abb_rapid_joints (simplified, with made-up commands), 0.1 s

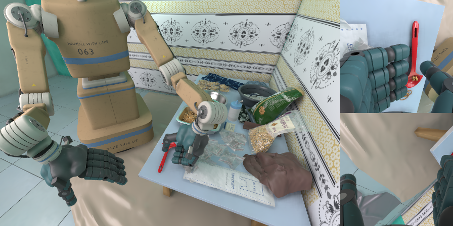R joints 56 13 78 32 -99 -71, 698 -110 76, 9 35 -93, 0 94 35, 156, tips 0 -96 181, 43 93 184, 14 93 184, -14 93 184, -43 93 184. L joints 66 23 47 -141 106 -124, 675 218 41, -27 -30 -92, -59 -71 40, 25, tips 0 61 181, 43 11 166, 14 11 166, -14 11 166, -43 11 166. Torso joints 82. Camera 1057 17 575, -74 32 -59, 40 92 -1
T_ROB_R: MoveAbsJ [55.7,13.3,77.7,32.2,-99.0,-71.2], v10, fine, tool0;
T_ROB_R: g_MoveTo 156.4;
T_ROB_R: Set_thumb [0.0,-95.9,180.6];
T_ROB_R: Set_index [42.7,92.9,183.6];
T_ROB_R: Set_middle [14.2,92.9,183.6];
T_ROB_R: Set_ring [-14.2,92.9,183.6];
T_ROB_R: Set_little [-42.7,92.9,183.6];
T_ROB_L: MoveAbsJ [66.4,22.6,46.9,-141.4,106.0,-123.8], v10, fine, tool0;
T_ROB_L: g_MoveTo 24.8;
T_ROB_L: Set_thumb [0.0,61.5,180.7];
T_ROB_L: Set_index [42.7,10.9,165.8];
T_ROB_L: Set_middle [14.2,10.9,165.8];
T_ROB_L: Set_ring [-14.2,10.9,165.8];
T_ROB_L: Set_little [-42.7,10.9,165.8];
Set_torso [82.0];

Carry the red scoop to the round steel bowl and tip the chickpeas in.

T_ROB_R: Set_thumb [0.0,-95.8,180.6];
T_ROB_R: Set_index [42.7,93.4,183.3];
T_ROB_R: Set_middle [14.2,92.8,183.7];
T_ROB_R: Set_ring [-14.2,92.8,183.7];
T_ROB_R: Set_little [-42.7,92.8,183.7];
T_ROB_L: MoveAbsJ [65.9,22.4,48.1,-141.4,106.5,-123.1], v50, fine, tool0;
T_ROB_L: g_MoveTo 25.1;
T_ROB_L: Set_thumb [0.0,62.1,180.6];
T_ROB_L: Set_index [42.7,11.1,165.6];
T_ROB_L: Set_middle [14.2,11.1,165.6];
T_ROB_L: Set_ring [-14.2,11.1,165.6];
T_ROB_L: Set_little [-42.7,11.1,165.6];
